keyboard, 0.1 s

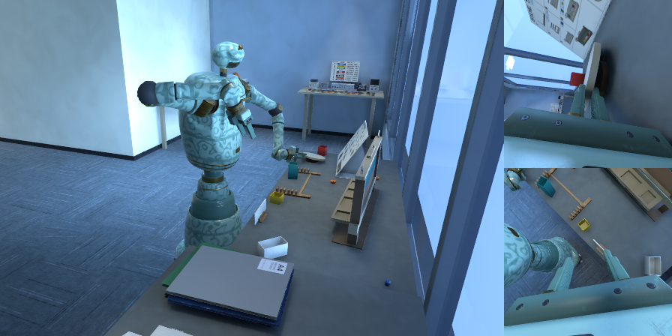R -12 362 1379, 37 88 30, 62 1 -79, 56. L 356 701 2131, 87 19 46, -17 98 -10, 12. Base. Camera 744, 1 35 94, 100 -2 0

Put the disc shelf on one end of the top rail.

L> r4 x12
